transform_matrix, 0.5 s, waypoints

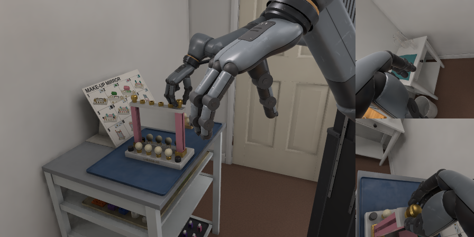R 379 -355 1033, 0 0 -100, 99 15 0, 18, tips 17 29 123, 25 64 124, 6 64 124, -13 42 57. L 452 202 1199, 0 0 -100, -100 0 0, 96, tips 17 13 122, 29 -106 123, 6 -107 125, -18 -107 121. Camera 627 522 1346, -24 -89 -38, -96 28 -4
right matrix: -0.149 0.989 -0.001 0.379 0.989 0.149 0.002 -0.355 0.003 -0.001 -1.000 1.033; gripper: 0.018; thumb: 0.017 0.029 0.123; index: 0.025 0.064 0.124; middle: 0.006 0.064 0.124; ring: -0.013 0.042 0.057
left matrix: 0.000 -1.000 0.000 0.452 -1.000 0.000 0.001 0.202 -0.001 0.000 -1.000 1.199; gripper: 0.096; thumb: 0.017 0.013 0.122; index: 0.029 -0.106 0.123; middle: 0.006 -0.107 0.125; ring: -0.018 -0.107 0.121

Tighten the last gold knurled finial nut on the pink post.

right matrix: 0.815 0.580 0.002 0.381 0.580 -0.815 0.000 -0.354 0.002 0.001 -1.000 1.033; gripper: 0.002; thumb: 0.019 0.048 0.118; index: 0.024 0.056 0.122; middle: 0.006 0.055 0.121
left matrix: 0.001 -1.000 0.000 0.453 -1.000 -0.001 0.000 0.203 0.000 0.000 -1.000 1.198
